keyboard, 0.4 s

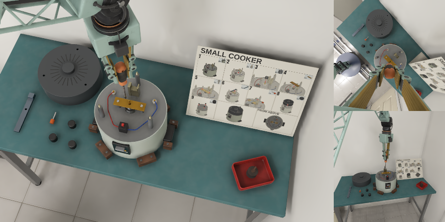R -132 989 607, 0 100 0, 90 0 43, 32. Base. Camera 2141, 0 90 44, 100 0 0

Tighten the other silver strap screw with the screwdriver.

> d19 s3 q33 x31
